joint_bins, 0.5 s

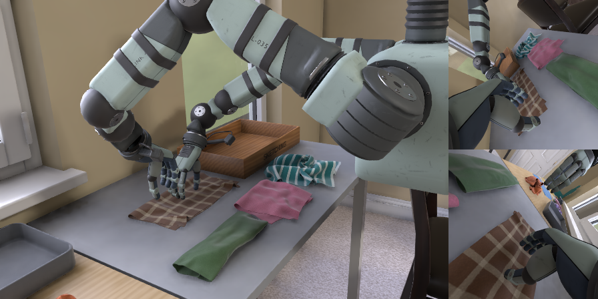R joints 99 0 28 54 -16 -44 -78, 576 18 768, 1 4 -100, -5 100 4, 51, tips 12 7 104, 18 71 105, 3 71 105, -11 72 102. L joints 126 5 -25 91 -67 -26 -65, 492 192 862, 0 -5 -100, -11 99 -5, 40, tips 13 -14 105, 18 -66 106, 3 -66 105, -10 -66 102. Torso joints 642. Base. Camera -79 778 1223, 54 -77 -33, -82 -56 -4

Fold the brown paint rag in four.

123 127 127 123 127 128 127 163 128 128 128 128 128 128 128 128 128 128 128 128 128 128 128 128 128 128 128 126 128 128 128 128 128 128 128 128 128 128 128 128 128 128 128 128
